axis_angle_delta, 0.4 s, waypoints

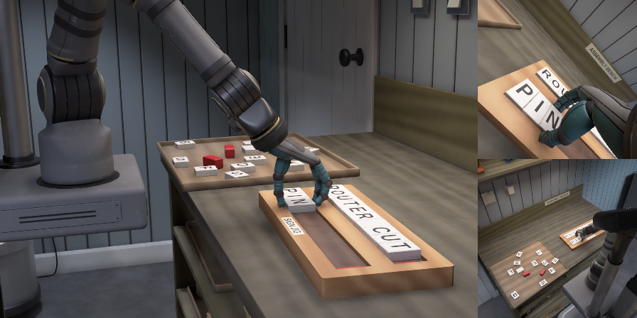R 426 -190 42, 1 0 -100, 100 -4 1, 48, tips 12 8 105, 18 68 106, 3 68 105. Base. Camera 99 -1239 369, 20 95 -23, 98 -21 -3

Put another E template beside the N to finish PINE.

position: 0.0 0.0 0.3; rotation: -0.57 0.27 -0.78 0.8; gripper: 5.6; thumb: 0.0 -0.3 0.0; index: 0.0 0.5 0.0; middle: 0.0 0.4 0.0
base: 0.0 0.0 0.0
